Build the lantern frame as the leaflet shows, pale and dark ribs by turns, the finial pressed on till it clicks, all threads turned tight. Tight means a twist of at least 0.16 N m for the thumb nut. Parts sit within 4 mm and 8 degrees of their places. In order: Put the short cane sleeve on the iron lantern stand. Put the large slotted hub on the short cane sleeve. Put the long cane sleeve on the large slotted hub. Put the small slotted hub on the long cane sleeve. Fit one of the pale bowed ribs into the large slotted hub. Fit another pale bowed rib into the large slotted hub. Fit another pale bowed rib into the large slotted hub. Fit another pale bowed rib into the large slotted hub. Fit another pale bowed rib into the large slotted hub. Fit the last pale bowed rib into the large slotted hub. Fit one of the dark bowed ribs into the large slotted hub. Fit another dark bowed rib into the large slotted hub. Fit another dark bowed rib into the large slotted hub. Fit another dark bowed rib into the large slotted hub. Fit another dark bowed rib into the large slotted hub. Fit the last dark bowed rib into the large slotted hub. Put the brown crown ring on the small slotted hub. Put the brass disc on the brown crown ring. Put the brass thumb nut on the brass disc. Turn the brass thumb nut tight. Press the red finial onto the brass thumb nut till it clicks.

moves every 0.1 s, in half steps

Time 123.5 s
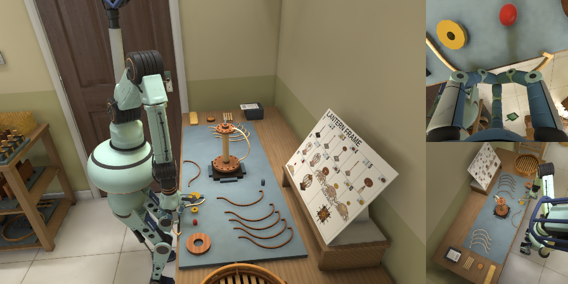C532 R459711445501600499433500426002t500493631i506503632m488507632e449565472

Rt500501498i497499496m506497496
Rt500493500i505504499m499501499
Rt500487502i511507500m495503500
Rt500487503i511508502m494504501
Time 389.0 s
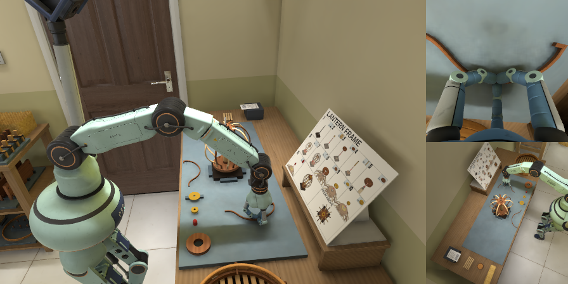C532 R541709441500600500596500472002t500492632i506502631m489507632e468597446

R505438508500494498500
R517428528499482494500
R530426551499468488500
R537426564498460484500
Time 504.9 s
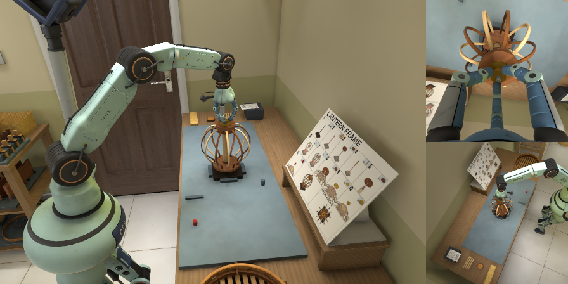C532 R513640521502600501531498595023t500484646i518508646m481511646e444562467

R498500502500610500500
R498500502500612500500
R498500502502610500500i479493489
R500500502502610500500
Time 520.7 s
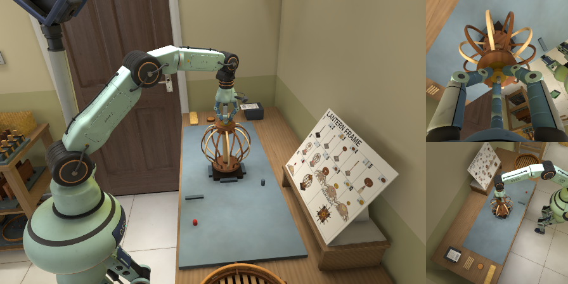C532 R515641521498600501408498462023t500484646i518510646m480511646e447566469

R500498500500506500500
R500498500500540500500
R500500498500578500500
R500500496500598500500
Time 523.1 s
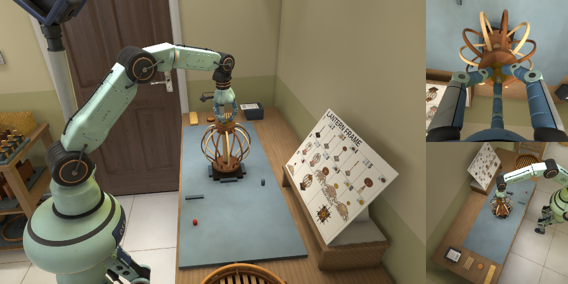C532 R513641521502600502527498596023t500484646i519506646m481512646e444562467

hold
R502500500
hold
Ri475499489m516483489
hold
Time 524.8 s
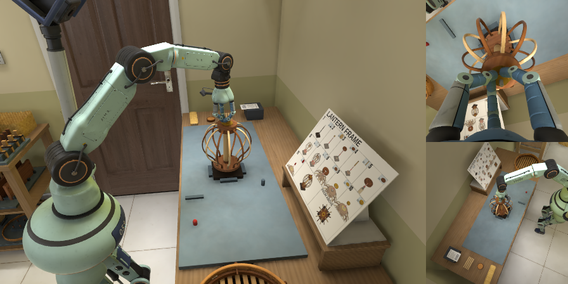C532 R512640521502600500583498556007t500493642i513506645m488495640e443562468

R506506501500548500500t500508496i481491489m514505497
R508508501500518500500t500504499i488498495m509505499
Rt500500501i493502499m504508502
Rt500498502i496504501m501510504
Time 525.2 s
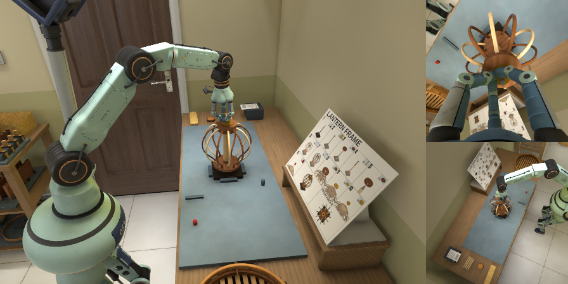C532 R512640521502600500593498537003t500493643i511500643m489496640e443562468

Ri497502500m498505503
R508506501t500495501i501504501m496507504
R508504499t500487502i508508502m490510505
R508502499t500482502i513512503m486514506
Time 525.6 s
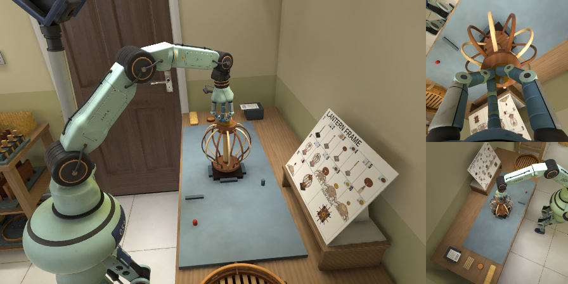C532 R512640521502600500593498537010t500488645i513499644m487496641e443562468

Rt500484502i514514503m485515506
Ri512516503m491517504
Ri508511501m498509501
Rt500496500i503506500m499506500
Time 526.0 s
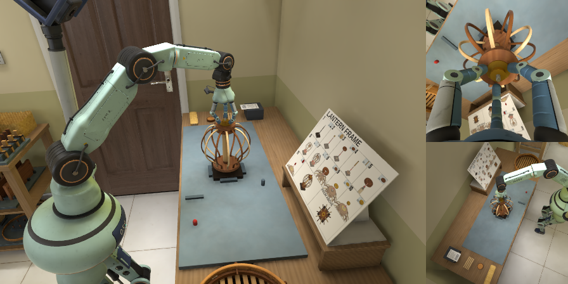C532 R513640521502600500593498537042t500472647i527514647m474514647e444562468

R498496500t500494500i503504500m496503500
R500496500i501501500m496502500
R500496500
R500498500
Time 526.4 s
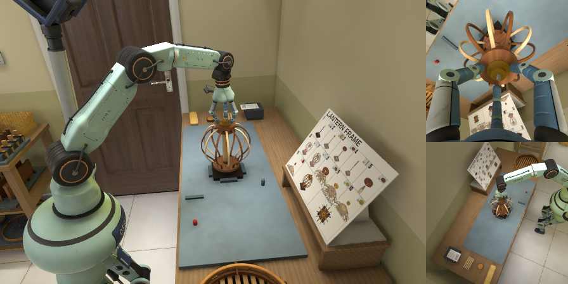C532 R513639521502600500593498537051t500467647i529517647m471517647e443562468

hold
hold
R500504500t500502499i498499499m502499499
R500508502t500507498i492495498m508495498
R500508502t500505500i496497500m504498500
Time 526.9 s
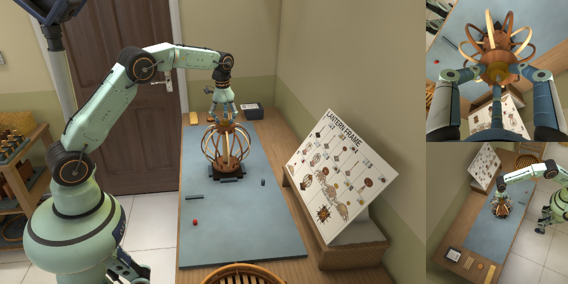C532 R513640521502600500593498537043t500470646i525515646m474515646e444562468

R500506502i497498501m503498501
R500504500t500499501i501500501m500500501
Rt500506498i492496497m509495497
Rt500501500i499500500m501499500
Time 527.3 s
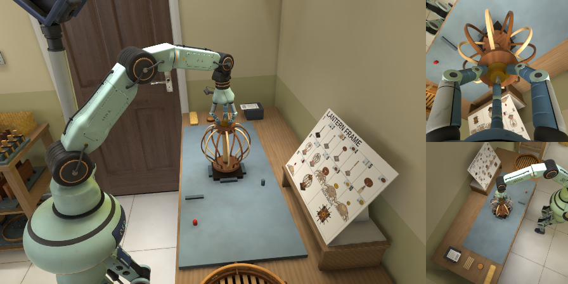C532 R513641521502600500593498537034t500474646i522513645m479512646e444563468

Rt500505499i494497498m506496498
Rt500508497i490494496m510494495
Rt500515494i482489491m518490491
Rt500513495m518490491
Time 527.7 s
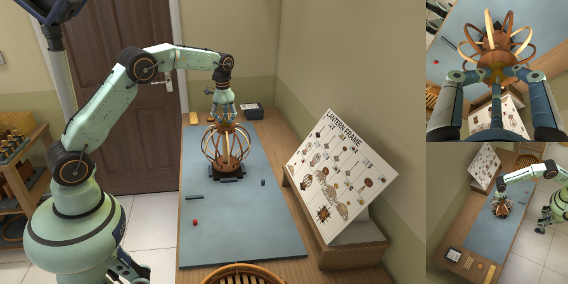C532 R513641521502600500593498537024t500481643i518509644m481510645e444563468

Ri484491492m518491491
Rt500506498i487494494m515493493
Rt500508497i485493493m517492492
Ri484492492m518492491
Rt500509496
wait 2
R500498500500522500500i483492492
R500498502500542500500
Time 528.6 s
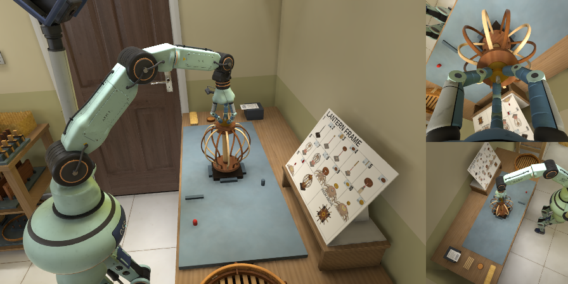C532 R513641521502600500596498527024t500482644i518508644m482511645e444563468

R498500502500530500500
Ri482495492m517489491
R498498500500502500500
Ri481497492m516488491
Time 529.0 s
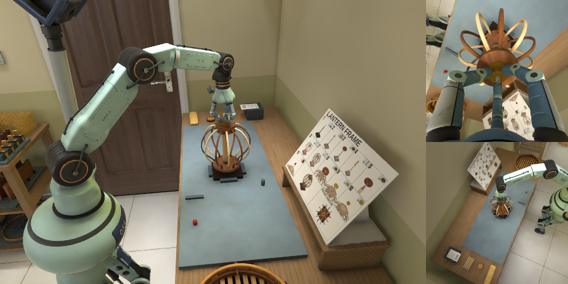C532 R513641522502600500598498518023t500482644i519507644m482512645e444563469

R500500500500504500500m516487491
R500500500500516500500i481498492
R500500500500528500500
R500500500500522500500m516486490
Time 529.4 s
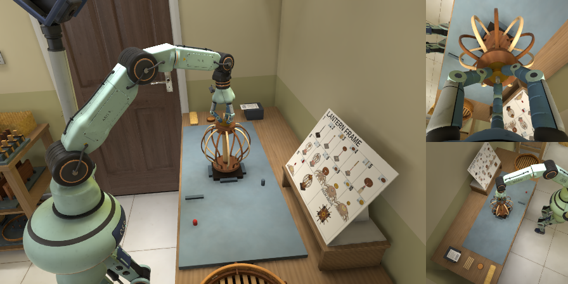C532 R513641522502600499600498505023t500482644i519507644m482513645e444563469

R498500500500510500500i480500491
Rm515484490
hold
R500498500500504500500i480501491m515483490
R500498500500516500500
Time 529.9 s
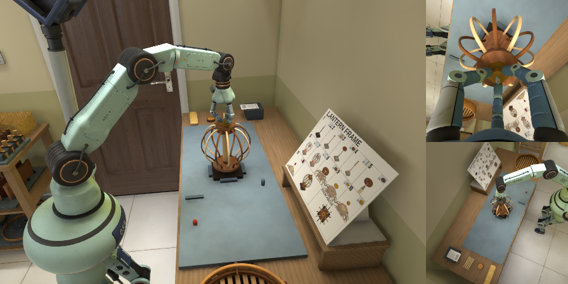C532 R513641522502600499600498503023t500482644i518507644m482513645e444563469

R500500500500526500500
R498500500500520500500
Ri482497492m513483490
hold
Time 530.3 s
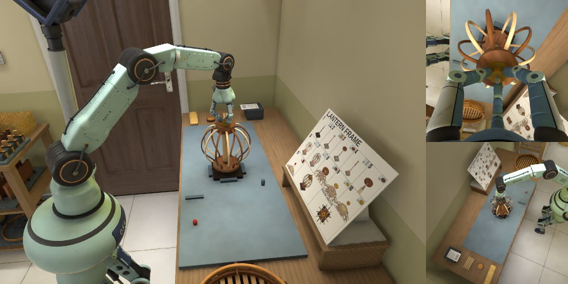C532 R513641522502600499600498491024t500481644i517511644m483512645e444563469

hold
Rt500505498i491498497m508492496
Rt500499500i499500500m501500500
Rt500498500i502501500m498501500
Rt500496500i503502500m496501500
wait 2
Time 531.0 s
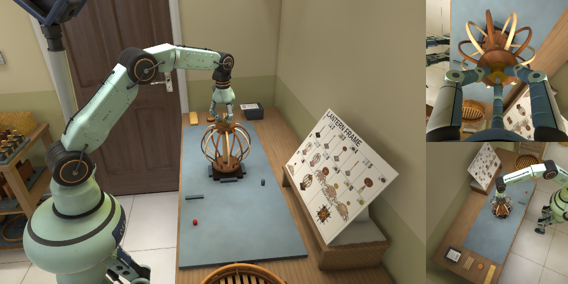C532 R513641522502600499600498490031t500478644i520512645m479514645e444563469

hold
Rt500497501i502501500m498500500
Rt500496502i503502501m497500501
Rt500495502i504502502
Rm498500501
hold
Ri501500500m499500500
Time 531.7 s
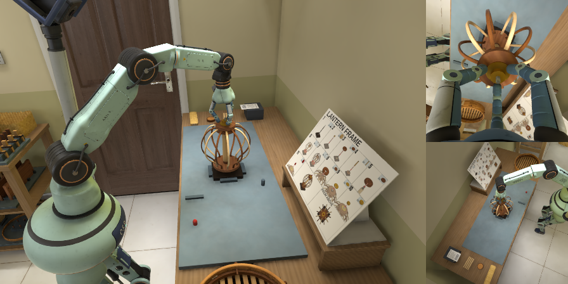C532 R513641522502600499599498490040t500472646i524514647m476514646e444563469

R500490500
R500472500
R497450492502502498500
R492428479506502495500
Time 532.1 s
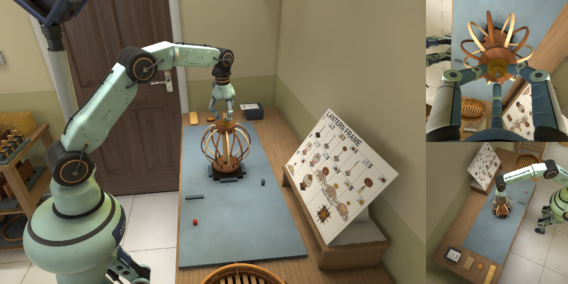C532 R513635521503600500599497490041t500472646i525514646m475514646e443562468

R484418460509504491500
R478418444512508485500
R471446431511510487500
R465490419507510491500
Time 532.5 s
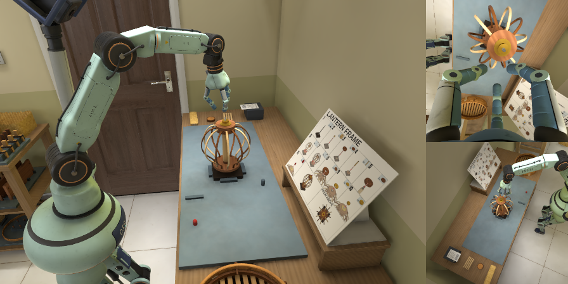C532 R509619510512599507598489484041t500472646i525514646m475514646e431547455

R465534417504512498500
R470560425500512502500
R473574431499512506500
R473578433497512506500
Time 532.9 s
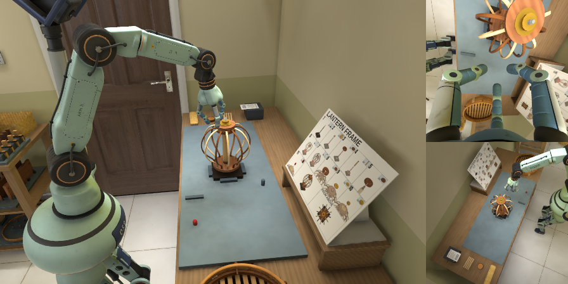C532 R502631493512599508596490475041t500472646i525514646m475514646e423541446

R471580431497512506500
R471578431498514504500
R473576433498514504500
R473576433498514504500
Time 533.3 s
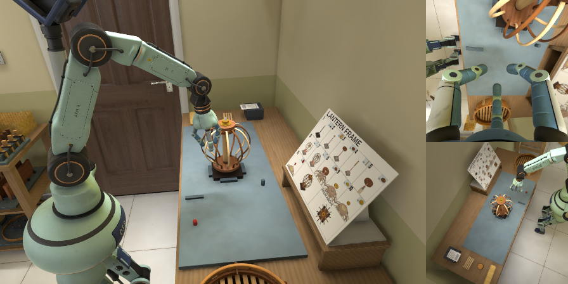C532 R496648478510599506594493466041t500472646i525514646m475514646e423540442

R473578433497516506500
R473578431497518506500
R473578431498518504500
R473576433498518504500
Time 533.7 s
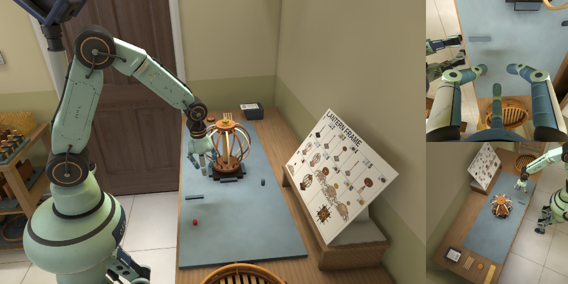C532 R490665463506600504589496454041t500472646i525514646m475514646e427542440

R473576433496518504500
R473576433496518504500
R473576433498518504500
R473572434498520504500
